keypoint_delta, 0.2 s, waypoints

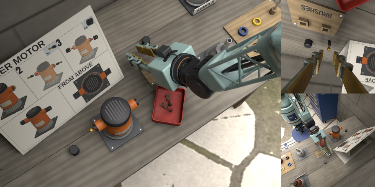R 26 982 509, -52 67 53, -72 0 -70, 36. Base. Camera 1059, 4 94 35, 100 -4 0

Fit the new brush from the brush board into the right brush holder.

R506502507485500492492500485 B500500500
